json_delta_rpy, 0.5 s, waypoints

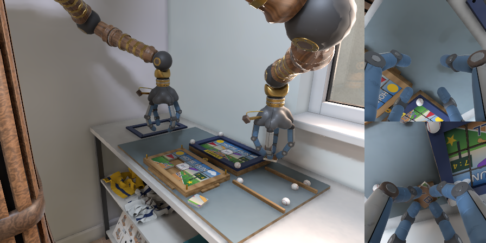R 718 -191 90, 5 0 -100, 90 44 5, 27, tips 0 -22 178, 24 0 178, 0 25 179, -26 -1 179. L 523 239 113, 0 0 -100, 1 100 0, 81, tips 0 51 179, 50 0 178, 0 -50 179, -50 0 179. Base. Camera -50 -713 488, 55 78 -31, 82 -58 0

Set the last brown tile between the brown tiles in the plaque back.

{"right": {"position": {"x": -103.8, "y": 61.0, "z": 10.0}, "rotation": {"roll": 1.4, "pitch": 2.3, "yaw": -41.1}, "grip": 0.07, "thumb": {"thumb_x": 0.0, "thumb_y": 16.5, "thumb_z": -9.6}, "index": {"index_x": -27.5, "index_y": 0.0, "index_z": -16.5}, "middle": {"middle_x": 0.0, "middle_y": -29.5, "middle_z": -17.5}, "ring": {"ring_x": 30.5, "ring_y": 1.0, "ring_z": -18.5}}, "left": {"position": {"x": 50.5, "y": 123.5, "z": 0.0}, "rotation": {"roll": 0.2, "pitch": 0.1, "yaw": -0.3}, "grip": 0.64, "thumb": {"thumb_x": 0.0, "thumb_y": 21.0, "thumb_z": 0.0}, "index": {"index_x": 22.2, "index_y": 0.0, "index_z": 0.1}, "middle": {"middle_x": 0.0, "middle_y": -21.9, "middle_z": 0.0}, "ring": {"ring_x": -21.9, "ring_y": 0.0, "ring_z": 0.0}}, "base": {"forward": -0.1, "left": -0.1, "turn_left": 0.0}}
